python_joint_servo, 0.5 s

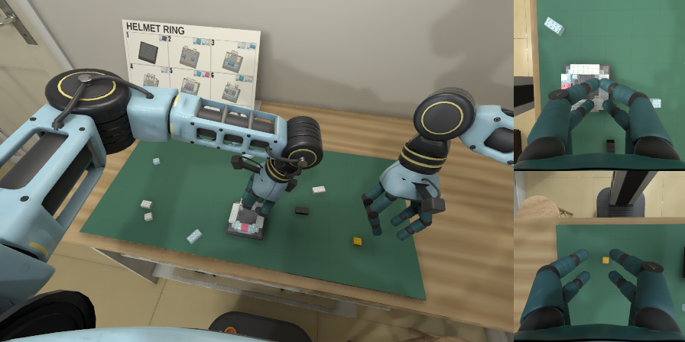R joints 89 56 -92 114 107 -98 -31, 353 -204 931, -37 1 -93, 1 100 1, 27, tips 19 -22 131, 19 21 131, -19 22 131, -19 -22 131. L joints 89 15 -103 98 -93 99 83, 394 69 868, -4 38 -93, 100 0 -5, 0, tips 19 7 131, 19 -7 130, -19 -15 131, -19 13 131. Torso joints 666. Base. Head 10 53. Camera 126 12 1357, 58 10 -80, 17 -98 0
right.servo_j([1.560, 0.978, -1.613, 1.987, 1.871, -1.718, -0.533])
right.gripper.move(0.027)
right.move_thumb(0.019, -0.022, 0.131)
right.move_index(0.019, 0.021, 0.131)
right.move_middle(-0.019, 0.022, 0.131)
right.move_ring(-0.019, -0.022, 0.131)
left.servo_j([1.550, 0.255, -1.795, 1.716, -1.624, 1.733, 1.457])
left.gripper.move(0.000)
left.move_thumb(0.019, 0.007, 0.131)
left.move_index(0.019, -0.007, 0.130)
left.move_middle(-0.019, -0.015, 0.131)
left.move_ring(-0.019, 0.013, 0.131)
torso.move(0.666)
base.move(0.000, 0.000, 0.000)
head.move(0.175, 0.932)

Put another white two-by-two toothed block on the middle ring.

right.move_index(0.019, 0.022, 0.131)
right.move_middle(-0.019, 0.023, 0.131)
left.gripper.move(0.026)
left.move_thumb(0.019, 0.021, 0.131)
left.move_index(0.019, -0.021, 0.131)
left.move_middle(-0.019, -0.022, 0.131)
left.move_ring(-0.019, 0.022, 0.131)
head.move(0.177, 0.932)
